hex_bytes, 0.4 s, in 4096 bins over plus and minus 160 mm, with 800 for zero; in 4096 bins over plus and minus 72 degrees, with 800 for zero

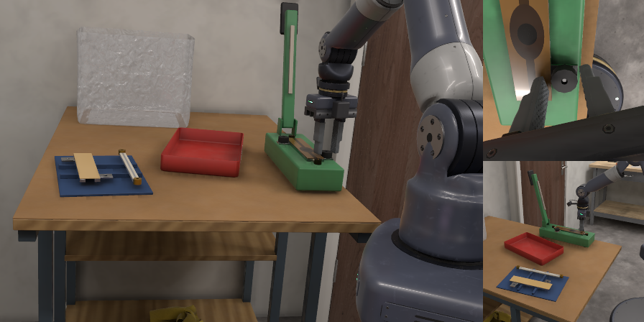R 220 319 1338, 1 100 0, 89 -1 46, 36. Base. Camera 402, 2 26 96, 100 -8 0

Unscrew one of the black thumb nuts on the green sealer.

7F880A805800800800FBA800800800
